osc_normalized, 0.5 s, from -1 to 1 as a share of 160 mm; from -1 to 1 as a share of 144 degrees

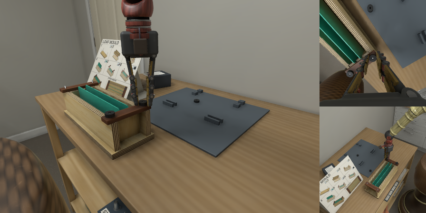R 465 188 138, 0 0 -100, 85 -53 0, 24. Base. Camera 183 -218 325, 59 70 -40, 76 -65 -1

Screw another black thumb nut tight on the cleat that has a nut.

[0.000, 0.000, 0.000, 0.000, 0.000, -0.001, 0.36, 0.000, 0.000, 0.000]
